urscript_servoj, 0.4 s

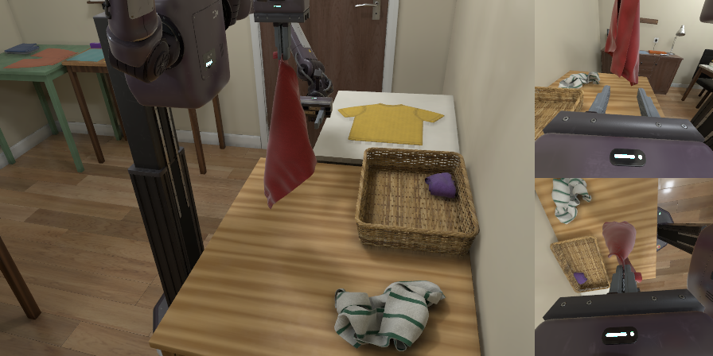R joints 157 26 -113 119 -68 56 -86, 344 -72 522, 0 0 -100, -100 4 0, 2. L joints 71 76 -122 111 5 51 45, 343 129 250, 1 -99 -12, -100 -1 0, 49. Torso joints 825. Base. Camera 620 -1000 820, -29 79 -54, 95 30 -8
servoj([2.7379, 0.4615, -1.9763, 2.0811, -1.1912, 0.9723, -1.5054]) # right
rq_move(250) # right
servoj([1.2438, 1.3284, -2.1301, 1.9394, 0.0907, 0.8973, 0.7780]) # left
rq_move(142) # left
set_torso([0.825])
set_base([0.000, 0.000, 0.0000])

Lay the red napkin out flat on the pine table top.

servoj([2.7391, 0.4591, -1.9751, 2.0787, -1.1918, 0.9752, -1.5032]) # right
rq_move(255) # right
servoj([1.1804, 1.1833, -2.0705, 1.9086, 0.1556, 0.7865, 0.8377]) # left
